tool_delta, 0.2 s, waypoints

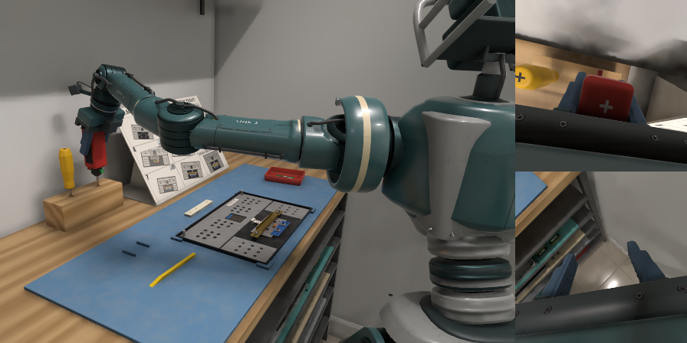R 567 336 1049, -32 75 57, 87 0 49, 70. L -427 281 930, -39 90 19, 42 0 91, 42. Base. Camera 458, 2 33 94, 100 -5 0

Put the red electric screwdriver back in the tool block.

R500500500 L497501504499499502490 B500500500
